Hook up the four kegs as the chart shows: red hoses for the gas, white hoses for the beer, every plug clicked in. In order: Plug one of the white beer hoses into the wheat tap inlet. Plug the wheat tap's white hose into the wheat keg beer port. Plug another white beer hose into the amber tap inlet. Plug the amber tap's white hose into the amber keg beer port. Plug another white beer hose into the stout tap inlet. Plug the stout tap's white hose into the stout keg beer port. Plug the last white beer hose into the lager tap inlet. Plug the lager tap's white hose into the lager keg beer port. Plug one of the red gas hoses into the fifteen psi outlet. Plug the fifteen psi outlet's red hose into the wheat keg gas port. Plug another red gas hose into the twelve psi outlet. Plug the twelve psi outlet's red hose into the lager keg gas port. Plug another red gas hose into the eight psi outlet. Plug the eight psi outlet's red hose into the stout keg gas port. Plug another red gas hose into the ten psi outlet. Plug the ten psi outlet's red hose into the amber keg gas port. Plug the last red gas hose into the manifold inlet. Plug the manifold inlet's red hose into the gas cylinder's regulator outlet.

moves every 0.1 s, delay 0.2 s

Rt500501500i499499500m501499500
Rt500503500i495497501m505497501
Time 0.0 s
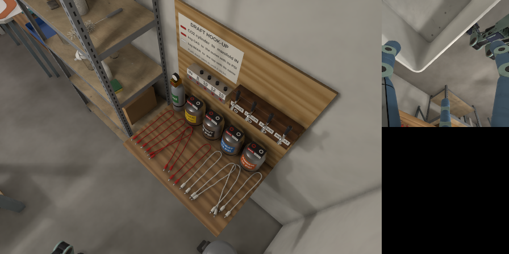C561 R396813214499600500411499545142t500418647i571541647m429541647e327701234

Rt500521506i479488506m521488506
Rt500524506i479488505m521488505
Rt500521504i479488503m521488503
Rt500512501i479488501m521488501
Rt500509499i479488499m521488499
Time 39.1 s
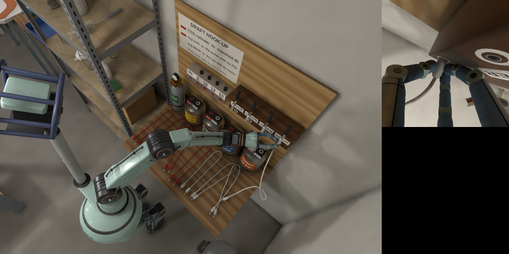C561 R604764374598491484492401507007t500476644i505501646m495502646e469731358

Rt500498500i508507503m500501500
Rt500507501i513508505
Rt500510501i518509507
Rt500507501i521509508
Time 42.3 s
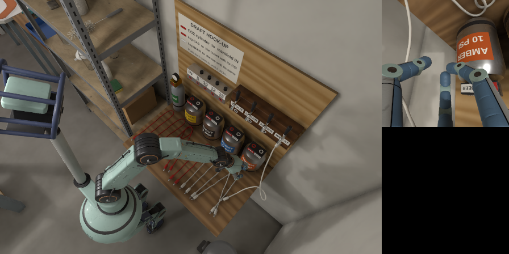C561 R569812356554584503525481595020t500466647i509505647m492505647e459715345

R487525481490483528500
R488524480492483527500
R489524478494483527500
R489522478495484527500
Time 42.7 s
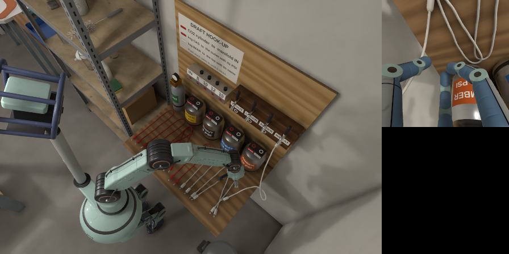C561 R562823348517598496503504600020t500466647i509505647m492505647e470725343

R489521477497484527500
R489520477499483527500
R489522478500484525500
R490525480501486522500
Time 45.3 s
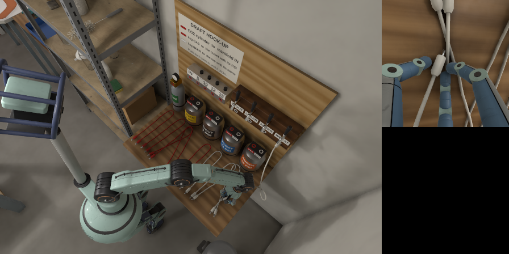C561 R551854333472596496465494594020t500466647i509505647m492505647e489757335

R498500500505500484500
R498500499505500485500
R498499498503500491500
hold
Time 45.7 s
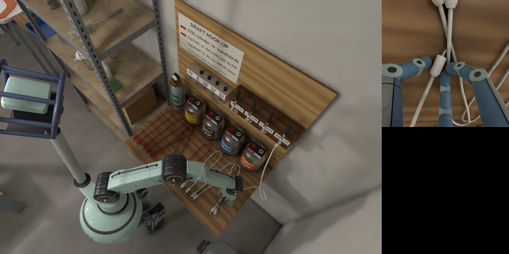C561 R550855333494600504465494593020t500466647i509505647m492505647e483742334

hold
hold
hold
Rt500506500i495497500m505497500
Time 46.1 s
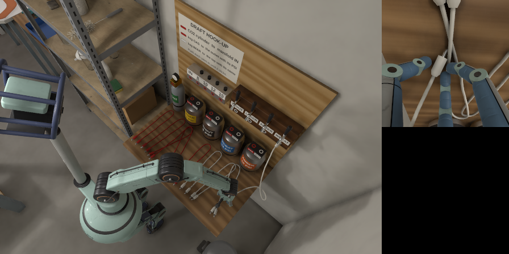C561 R550854332502600507464495593020t500466647i509505647m492505647e480738334

hold
Rt500506499i494497499m506497499
Rt500506500i493497499m506497499
Rt500503500
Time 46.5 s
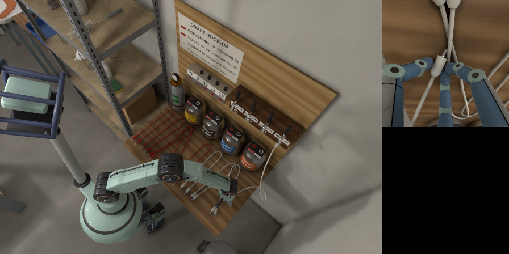C561 R550854332502600507464495593014t500471647i507504648m494503648e480738334

Rt500509497i485492491m515492491
Rt500519492i474486480m527485480
Rt500526487i467482471m534482470
Rt500525488
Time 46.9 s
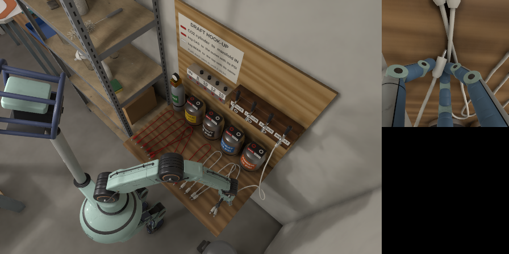C561 R550854332502600507464495593010t500474647i506502649m494502649e481738334

hold
hold
R501487501t500530483i462480461m539479460
R502472502499500499500t500532482i461479459m540478458
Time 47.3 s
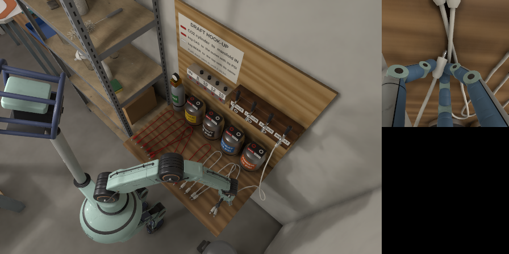C561 R550854332502600507464495593007t500476646i505501648m495501648e481738334

R503462506497496495500i461479458m540478457
R503462511495492490500
R504471516493487484500
R504479520491482479500
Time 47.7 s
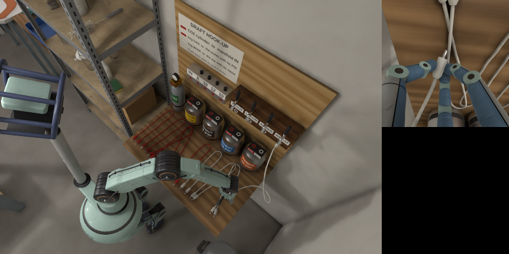C561 R551844333505600505462498593006t500476646i505501648m495501648e476732335

R503484523490480477500
R503483525491480476500
R503482527494481476500
R502481529496481476500
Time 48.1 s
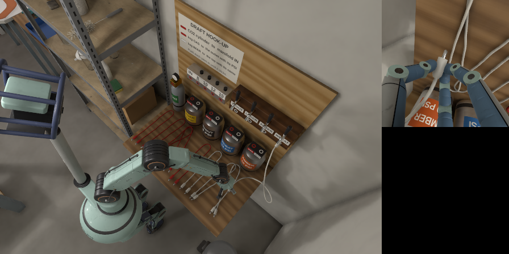C561 R554834341534594498443522579006t500476646i504501648m495501648e465720341

R501478530496481475500
R500476531497481475500
R498475534499480478500
R497474536501478482500
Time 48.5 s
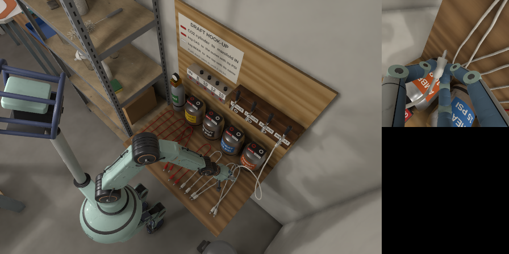C561 R556825354565576505436550559006t500476646i504501648m495501648e456713345

R496474536505479488500
R495476533508482495500
R496479529511487502500
R497481524514493506500
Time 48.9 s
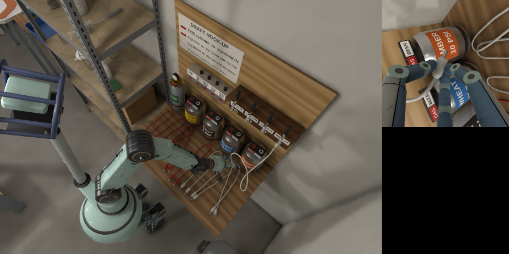C561 R555813370578556529437566540006t500476646i504501648m495501648e451710345

R498482520516498509500
R499482519517501512500m541478457
R499483518518503514500
R500484517518505514500
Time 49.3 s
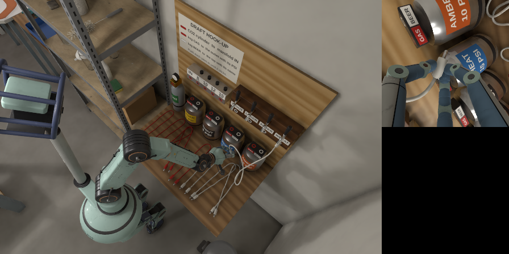C561 R553804382570553548428554544006t500476646i504501648m495501648e449708344

R500484516519507515500
R500484515518508516500
R503484517518509517500
R507486520517509516500
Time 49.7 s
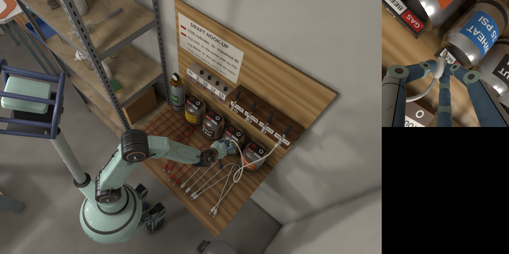C561 R552797389562553558424524560006t500476646i504501648m495501648e447708344

R518490528511506511500
R527495534505502505500
R527498530
R521498522
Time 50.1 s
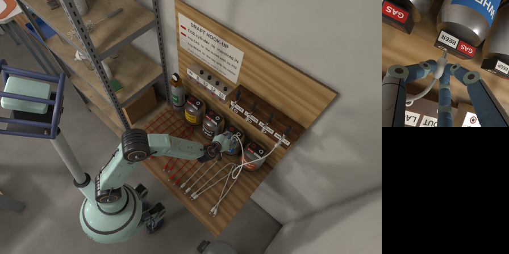C561 R556791399558553562430493571006t500476646i504501648m495501648e449709346

R511497512
R503498504
hold
hold
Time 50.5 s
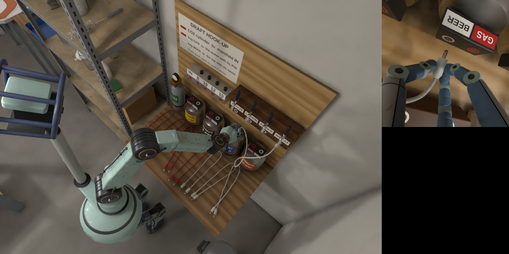C561 R565791409557553563430491571006t500476646i504501648m495501648e455714350

hold
hold
hold
hold
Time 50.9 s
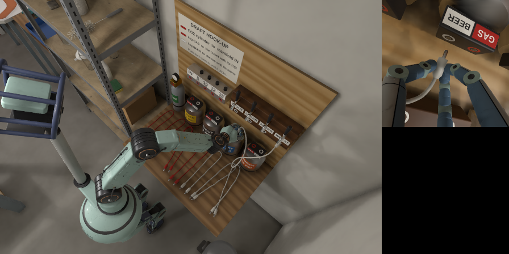C561 R565791409557553563430491571006t500476646i504501648m495501648e455714350

hold
hold
hold
hold
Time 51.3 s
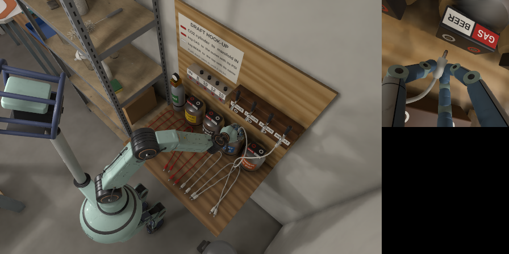C561 R565791409557553563430491571006t500476646i504501648m495501648e455714350

hold
hold
hold
hold
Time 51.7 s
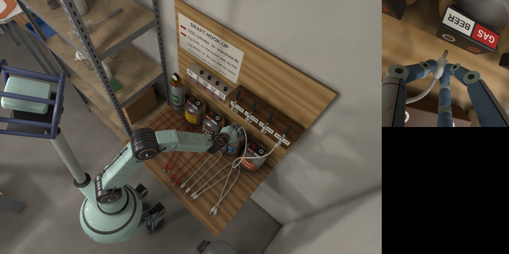C561 R565791409557553563430491571006t500476646i504501648m495501648e455714350

hold
hold
hold
hold
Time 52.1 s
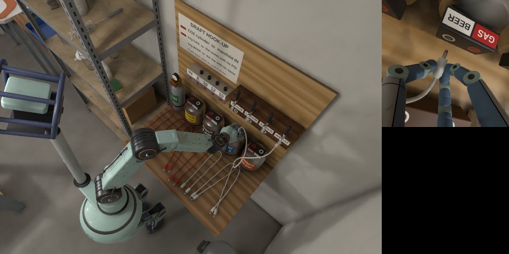C561 R565791409557553563430491571006t500476646i504501648m495501648e455714350

hold
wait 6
R501504500498500500500
R502508500497499500500
R502510501497499500500
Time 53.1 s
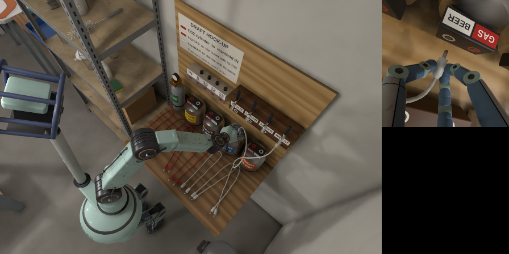C561 R565791409557553563430491571006t500476646i504501648m495501648e455714350

R502509500497499500500
R501507500
R501506500
R500505500
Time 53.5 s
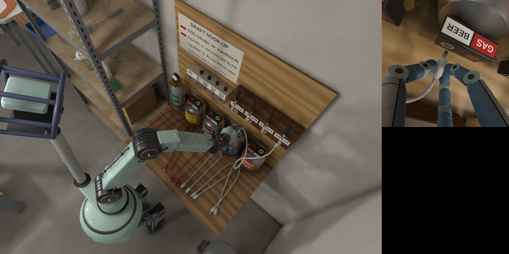C561 R565794409557555561429494570006t500476646i504501648m495501648e457716351

R500503500
hold
R500501501
R500501501
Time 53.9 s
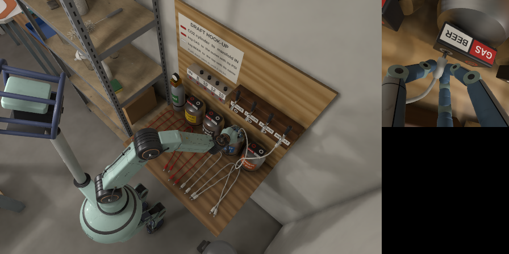C561 R566796409556556561429495570006t500476646i504501648m495501648e458717351

hold
hold
R500504501
R500507500
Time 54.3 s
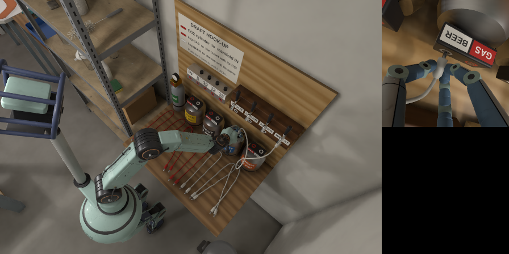C561 R566797409557556561429495570006t500476646i504501648m495501648e458717351

R500509500
R500510501
R501510501
R501511500
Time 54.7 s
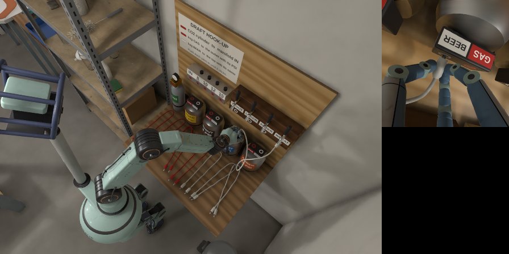C561 R566798409557555561429495570006t500476646i504501648m495501648e459717351

R501511500
R501512500t500531482
R501512501
hold
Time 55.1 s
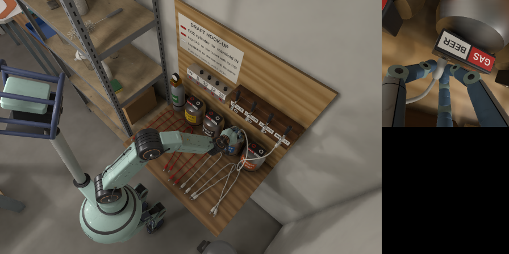C561 R566799409557555561429495570006t500477646i503502647m494501649e459718351

hold
R500508502
Rt500513493i475485477m529485475
Rt500482500i506503500m495505500
